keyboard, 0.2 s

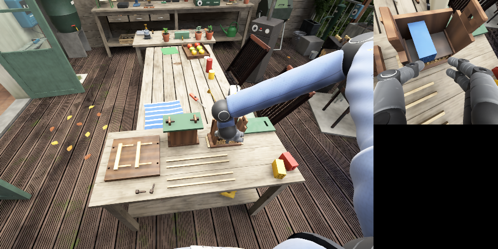R 242 732 584, 28 81 52, 95 -13 -30, 54, tips 0 -39 177, 15 37 178, -15 37 178. Base. Camera 862, 0 73 68, 100 0 0

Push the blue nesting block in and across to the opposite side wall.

> d5 w1
